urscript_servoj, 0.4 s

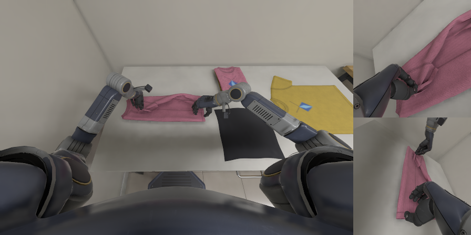R joints 60 62 -94 100 81 -60 -34, 441 -134 852, 0 0 -100, 36 93 0, 35, tips 15 22 124, 21 72 125, 4 72 125, -13 73 121, -28 75 109. L joints 48 46 -69 97 35 -92 31, 488 201 853, -28 -1 -96, -96 0 28, 0, tips 15 -41 125, 21 -47 125, 8 -50 127, -13 -47 121, -27 -49 109. Torso joints 563. Base. Head 0 60. Camera 100 0 1407, 50 0 -87, 0 -100 0
servoj([1.0553, 1.0807, -1.6351, 1.7441, 1.4169, -1.0400, -0.5909]) # right
rq_move(162) # right
set_thumb([0.015, 0.022, 0.124]) # right
set_index([0.021, 0.072, 0.125]) # right
set_middle([0.004, 0.072, 0.125]) # right
set_ring([-0.013, 0.073, 0.121]) # right
set_little([-0.028, 0.075, 0.109]) # right
servoj([0.8375, 0.8015, -1.2096, 1.6942, 0.6052, -1.5978, 0.5339]) # left
rq_move(255) # left
set_thumb([0.015, -0.041, 0.125]) # left
set_index([0.021, -0.047, 0.125]) # left
set_middle([0.008, -0.050, 0.127]) # left
set_ring([-0.013, -0.047, 0.121]) # left
set_little([-0.027, -0.049, 0.109]) # left
set_torso([0.563])
set_base([0.000, 0.000, 0.0000])
set_head([-0.0015, 1.0483])

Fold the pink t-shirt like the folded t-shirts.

servoj([1.0469, 1.0811, -1.6458, 1.7676, 1.2505, -0.9712, -0.3000]) # right
set_thumb([0.015, 0.021, 0.124]) # right
set_index([0.021, 0.072, 0.126]) # right
set_little([-0.027, 0.075, 0.109]) # right
servoj([0.8368, 0.8030, -1.2083, 1.6949, 0.6064, -1.5996, 0.5347]) # left
set_thumb([0.020, -0.076, 0.105]) # left
set_index([0.019, -0.029, 0.116]) # left
set_middle([0.005, -0.037, 0.120]) # left
set_ring([-0.012, -0.047, 0.121]) # left
set_little([-0.027, -0.050, 0.109]) # left
set_head([-0.0003, 1.0463])
